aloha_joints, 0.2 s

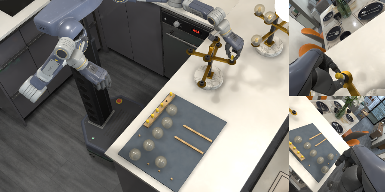R joints 91 90 -36 108 101 -105 12, 343 -372 411, 0 0 -100, 99 15 0, 24, tips 15 20 125, 15 74 126, 6 44 75, -10 40 66, -21 40 59. L joints 20 83 -66 46 55 -66 20, 735 180 223, 1 0 -100, -100 6 -1, 4, tips 16 -33 124, 16 -59 125, 7 -45 63, -10 -43 56, -22 -42 51. Torso joints 703. Base. Camera 1045 -1074 1614, -34 49 -80, 87 48 -8
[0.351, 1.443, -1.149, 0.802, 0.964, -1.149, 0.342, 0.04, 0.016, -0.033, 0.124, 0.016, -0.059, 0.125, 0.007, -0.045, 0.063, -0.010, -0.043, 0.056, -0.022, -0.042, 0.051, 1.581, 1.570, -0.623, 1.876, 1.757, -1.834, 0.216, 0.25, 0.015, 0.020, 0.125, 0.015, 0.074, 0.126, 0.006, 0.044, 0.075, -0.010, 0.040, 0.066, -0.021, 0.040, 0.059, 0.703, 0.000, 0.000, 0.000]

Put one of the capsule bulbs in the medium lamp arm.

[0.352, 1.443, -1.149, 0.804, 0.964, -1.150, 0.344, 0.07, 0.016, -0.031, 0.124, 0.015, -0.061, 0.125, 0.007, -0.045, 0.062, -0.011, -0.042, 0.056, -0.021, -0.041, 0.051, 1.581, 1.570, -0.623, 1.877, 1.758, -1.834, 0.215, 0.25, 0.016, 0.020, 0.124, 0.014, 0.074, 0.126, 0.006, 0.044, 0.075, -0.010, 0.040, 0.066, -0.021, 0.040, 0.059, 0.703, 0.000, 0.000, 0.000]
